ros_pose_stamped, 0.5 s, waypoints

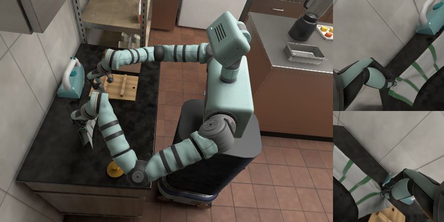R 635 -15 163, 0 0 -100, 99 10 0, 0, tips 15 31 105, 19 42 105, 3 37 104. L 612 207 164, 0 0 -100, -99 -11 0, 0, tips 13 -31 105, 18 -42 105, 5 -38 105. Base. Camera 277 650 935, -1 -62 -79, -98 -15 12
right_pose: {position: {x: 0.6355, y: -0.0151, z: 0.1630}, orientation: {x: -0.670, y: -0.743, z: 0.002, w: 0.000}}
right_gripper: {position: 0.0000}
right_thumb: {thumb_x: 0.0146, thumb_y: 0.0314, thumb_z: 0.1053}
right_index: {index_x: 0.0191, index_y: 0.0419, index_z: 0.1054}
right_middle: {middle_x: 0.0027, middle_y: 0.0365, middle_z: 0.1042}
left_pose: {position: {x: 0.6119, y: 0.2069, z: 0.1644}, orientation: {x: -0.744, y: 0.668, z: 0.001, w: 0.002}}
left_gripper: {position: 0.0000}
left_thumb: {thumb_x: 0.0132, thumb_y: -0.0312, thumb_z: 0.1053}
left_index: {index_x: 0.0183, index_y: -0.0417, index_z: 0.1054}
left_middle: {middle_x: 0.0047, middle_y: -0.0379, middle_z: 0.1046}
base: {forward: 0.0000, left: 0.0000, turn_left: 0.000}

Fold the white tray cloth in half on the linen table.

right_pose: {position: {x: 0.5818, y: -0.0202, z: 0.1243}, orientation: {x: -0.670, y: -0.743, z: -0.008, w: -0.007}}
right_gripper: {position: 0.0002}
right_thumb: {thumb_x: 0.0154, thumb_y: 0.0525, thumb_z: 0.0969}
right_index: {index_x: 0.0159, index_y: 0.0282, index_z: 0.0995}
right_middle: {middle_x: 0.0040, middle_y: 0.0322, middle_z: 0.1016}
left_pose: {position: {x: 0.5581, y: 0.2011, z: 0.1261}, orientation: {x: -0.744, y: 0.668, z: -0.010, w: 0.012}}
left_thumb: {thumb_x: 0.0151, thumb_y: -0.0536, thumb_z: 0.0962}
left_index: {index_x: 0.0159, index_y: -0.0259, index_z: 0.0978}
left_middle: {middle_x: 0.0044, middle_y: -0.0318, middle_z: 0.1009}
base: {forward: 0.0001, left: 0.0001, turn_left: 0.000}
